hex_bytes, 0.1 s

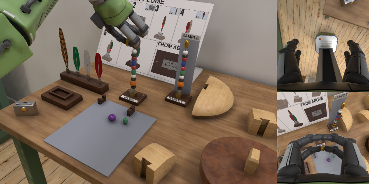R -4 198 578, 48 78 41, 65 0 -76, 0, tips 18 -7 130, 18 4 129, -18 11 130, -18 -13 130. L -435 278 406, 0 100 0, 96 0 -29, 126, tips 18 74 147, 18 -74 147, -18 -74 147, -18 74 147. Base. Camera 405, 2 53 85, 100 -3 0

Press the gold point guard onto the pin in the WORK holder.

8637BC841800800800FFF800800800800800800800800800800800800800800800800800800000800800800800800800800800800800800800800800800
